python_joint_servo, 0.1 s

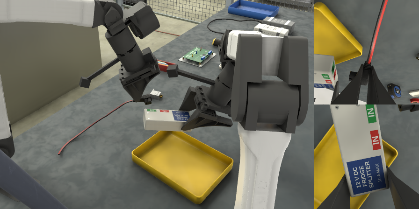R joints 23 24 85 70 65 77, 360 -52 115, -14 40 -91, 82 56 12, 56. L joints 35 7 95 54 84 -19, 359 88 136, 28 -31 -91, 81 59 5, 11. Camera -210 -280 590, 72 38 -58, 48 -88 1
right.servo_j([0.403, 0.412, 1.484, 1.216, 1.138, 1.352])
right.gripper.move(0.056)
left.servo_j([0.608, 0.120, 1.656, 0.941, 1.473, -0.326])
left.gripper.move(0.011)

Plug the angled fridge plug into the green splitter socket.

right.gripper.move(0.051)
left.servo_j([0.609, 0.127, 1.645, 0.955, 1.473, -0.326])
left.gripper.move(0.001)
